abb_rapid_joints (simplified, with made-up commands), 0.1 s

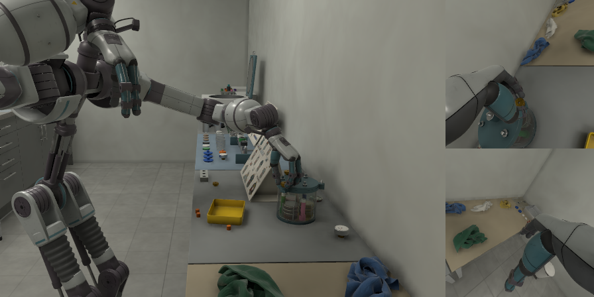R joints 126 81 -72 139 80 -115 90, 460 -386 1298, -1 1 -100, 75 -66 -1, 119, tips 21 -14 152, 30 130 154, 6 130 155. L joints 77 48 -62 103 54 -64 28, 762 176 965, -1 -1 -100, -92 39 0, 22, tips 24 -38 152, 34 -79 154, 9 -81 154. Torso joints 505. Base. Camera 953 -1176 1417, -29 93 -24, 95 30 1
T_ROB_R: MoveAbsJ [126.2,81.1,-71.9,138.9,79.8,-114.7,89.7], v10, fine, tool0;
T_ROB_R: g_MoveTo 119.0;
T_ROB_R: Set_thumb [21.3,-13.6,151.9];
T_ROB_R: Set_index [29.9,129.6,153.6];
T_ROB_R: Set_middle [5.8,130.3,154.5];
T_ROB_L: MoveAbsJ [77.4,48.3,-62.1,102.8,54.5,-63.5,27.9], v10, fine, tool0;
T_ROB_L: g_MoveTo 22.1;
T_ROB_L: Set_thumb [23.7,-37.7,152.5];
T_ROB_L: Set_index [33.7,-79.1,153.5];
T_ROB_L: Set_middle [9.2,-81.4,153.9];
Set_torso [504.7];
Set_base [0.0,0.0,0.0];

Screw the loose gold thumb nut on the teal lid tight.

T_ROB_R: MoveAbsJ [126.1,81.2,-71.9,138.9,79.7,-114.6,89.6], v10, fine, tool0;
T_ROB_R: Set_thumb [21.2,-13.5,151.9];
T_ROB_R: Set_index [30.0,129.5,153.6];
T_ROB_R: Set_middle [5.7,130.2,154.5];
T_ROB_L: MoveAbsJ [74.1,44.0,-58.8,106.1,37.5,-78.5,54.0], v200, fine, tool0;
T_ROB_L: g_MoveTo 23.0;
T_ROB_L: Set_thumb [23.9,-37.2,152.6];
T_ROB_L: Set_index [33.7,-79.2,153.5];
T_ROB_L: Set_middle [9.2,-81.8,153.9];
Set_base [0.1,0.0,0.0];
